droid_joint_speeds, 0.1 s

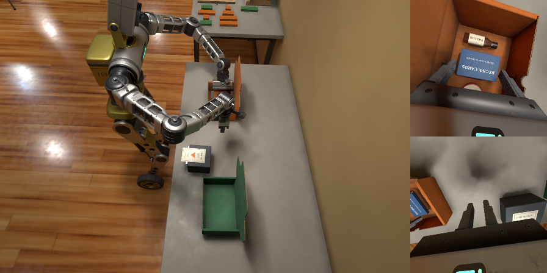R joints 90 41 -103 92 90 -77 50, 481 -201 131, 0 0 -100, 0 -100 0, 22. L joints 69 31 -93 80 96 -51 -48, 485 55 43, 1 -50 -87, -100 -2 0, 97. Torso joints 435. Base. Camera 402 -887 1117, 0 54 -84, 100 3 1

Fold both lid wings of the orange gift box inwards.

[0.00, 0.00, 0.00, 0.01, 0.00, 0.00, 0.00, 0.80, 0.16, 0.10, 0.06, 0.22, 0.00, -0.15, 0.17, 0.12, 0.000, 0.000, 0.000, 0.00]
